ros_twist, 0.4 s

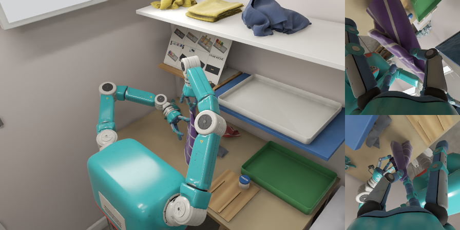R 411 44 403, -1 -1 -100, -100 -1 1, 0, tips 0 -5 125, 83 0 119, 0 7 128, -76 0 122. L 410 102 226, -5 -91 -42, 100 -4 -2, 44, tips 0 29 123, 96 0 109, 0 -28 123, -93 0 112. Base. Camera -340 -722 1153, 51 62 -59, 73 -68 -8

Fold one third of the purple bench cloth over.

right_twist: {linear: {x: 0.000, y: 0.000, z: 0.000}, angular: {x: 0.00, y: 0.00, z: 0.00}}
right_gripper: {position: 0.000}
right_thumb: {thumb_x: 0.000, thumb_y: 0.000, thumb_z: 0.000}
right_index: {index_x: 0.000, index_y: 0.000, index_z: 0.000}
right_middle: {middle_x: 0.000, middle_y: 0.000, middle_z: 0.000}
right_ring: {ring_x: 0.000, ring_y: 0.000, ring_z: 0.000}
left_twist: {linear: {x: 0.003, y: 0.068, z: 0.013}, angular: {x: 0.00, y: 0.00, z: 0.00}}
left_gripper: {position: 0.044}
left_thumb: {thumb_x: 0.000, thumb_y: 0.000, thumb_z: 0.000}
left_index: {index_x: 0.000, index_y: 0.000, index_z: 0.000}
left_middle: {middle_x: 0.000, middle_y: 0.000, middle_z: 0.000}
left_ring: {ring_x: -0.007, ring_y: 0.000, ring_z: -0.006}
cmd_vel: {linear: {x: 0.000, y: 0.000}, angular: {z: 0.000}}
